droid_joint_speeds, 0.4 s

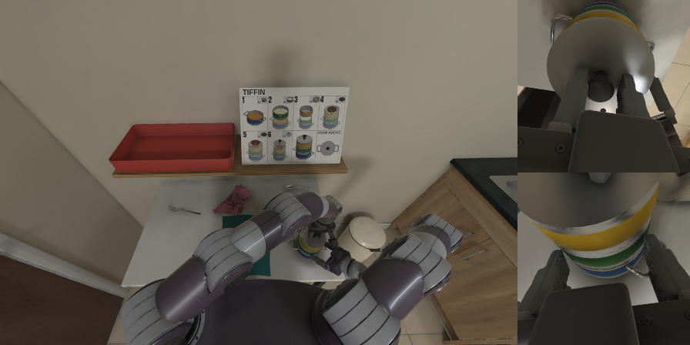R joints 57 80 17 106 -81 -56 -27, 333 -273 76, 63 53 -57, 64 -77 -1, 80. L joints -54 70 9 55 -1 46 56, 371 -242 157, 1 1 -100, 2 -100 -1, 33. Torso joints 819. Base. Head 0 48. Camera 20 -4 944, 67 0 -74, 0 -100 0

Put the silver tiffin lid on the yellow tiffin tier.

[-0.01, -0.01, 0.00, 0.00, -0.01, 0.01, 0.01, 0.31, 0.00, 0.00, 0.00, 0.00, 0.00, 0.00, 0.00, 0.66, 0.000, 0.000, 0.000, 0.000, 0.00, 0.00]
